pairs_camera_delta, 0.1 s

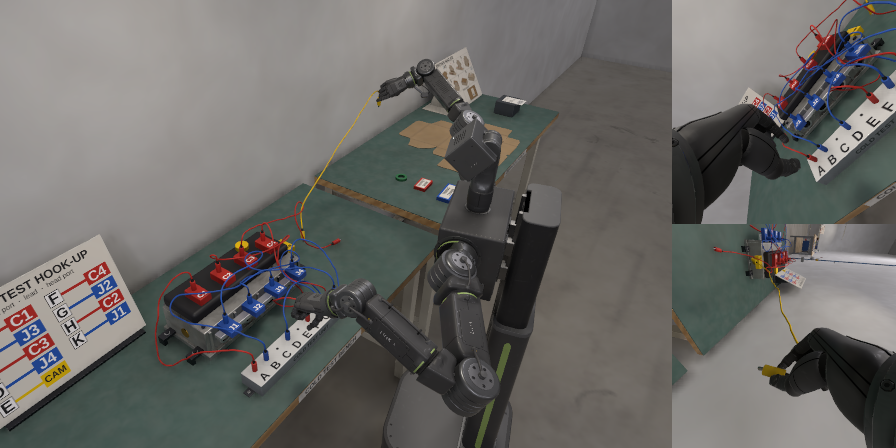R 172 -485 1956, -66 23 71, -60 40 -69, 2, tips 15 30 105, 13 50 106, 6 37 53, -8 36 47, -18 35 43. L -78 237 1227, -33 77 54, 75 56 -35, 15, tips 13 -20 105, 13 -59 106, 6 -37 62, -8 -34 55, -18 -33 50. Base. Camera 1137, 1 -82 -58

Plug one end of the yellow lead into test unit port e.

R: position x=+7 y=-11 z=+4 rotation rx=+0.7 ry=+1.3 rz=+0.6 grip=-2 thumb thumb_x=+0 thumb_y=+11 thumb_z=-3 index index_x=+2 index_y=-12 index_z=-3 middle middle_x=+0 middle_y=+0 middle_z=+1 ring ring_x=+0 ring_y=+0 ring_z=+0 little little_x=+0 little_y=+0 little_z=+0 | L: position x=+0 y=+0 z=+0 grip=-1 thumb thumb_x=+0 thumb_y=+0 thumb_z=+0 index index_x=+0 index_y=+0 index_z=+0 middle middle_x=+0 middle_y=+0 middle_z=-1 ring ring_x=+0 ring_y=+0 ring_z=+0 little little_x=+1 little_y=+0 little_z=+0 | base forward=+0 left=+0 turn_left=+0.0
